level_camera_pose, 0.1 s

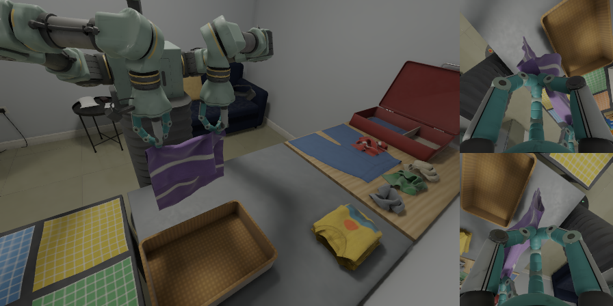R -167 302 418, 1 100 0, -50 0 87, 0, tips 0 -9 143, 5 5 142, -3 0 140. L -17 302 507, 1 100 0, 50 0 -86, 0, tips 0 10 143, 5 -2 141, -7 -3 142. Base. Camera 1492, 5 61 79, 100 -8 0
R458575355501600500450500587000t500500500i500500500m500500500 L496576377501600500550500414000t500500500i500500500m500500500 B500500500

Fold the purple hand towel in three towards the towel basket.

R459575355500600500450500586022t500522485i475484477m523489481 L496576377500600500551500414021t500480486i476513479m526514477 B499476499
